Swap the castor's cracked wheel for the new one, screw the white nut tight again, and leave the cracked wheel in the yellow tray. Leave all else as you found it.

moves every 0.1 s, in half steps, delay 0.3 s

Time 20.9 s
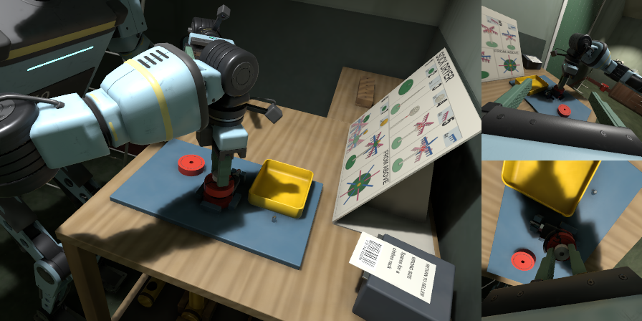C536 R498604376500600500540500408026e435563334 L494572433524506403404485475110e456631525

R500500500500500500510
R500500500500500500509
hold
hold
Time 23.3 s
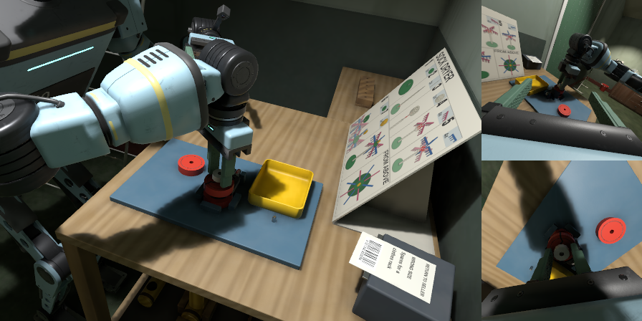C536 R498604376500600500453500588035e435563334 L494572433524506403404485475110e457631525

R500500500499612499500e500494500
R500500500501610499500
R500500500501610499500
R500500500500612500500
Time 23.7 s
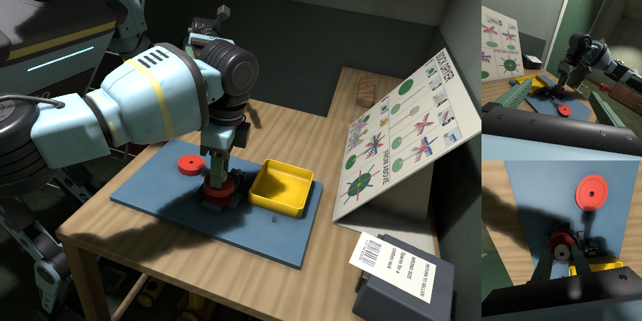C536 R498604376500600500532500595035e435563334 L494572433524506403404485475110e457631525

R500500500500612500500
R500500500500610500500
R500500500500610500500
R500500500500612500500
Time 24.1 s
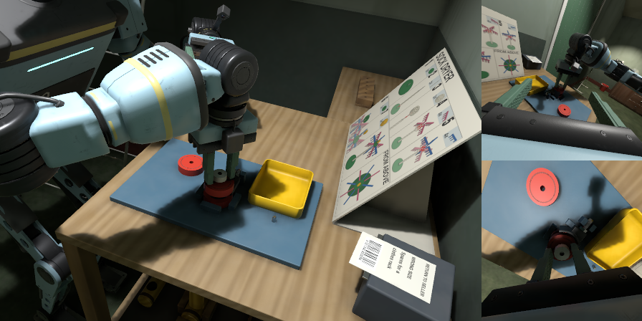C536 R498604376500600500591500541035e435563334 L494572433524506403404485475110e457631525

R500500500499604499500
R500500500499564499500
R500500500500524500500
hold
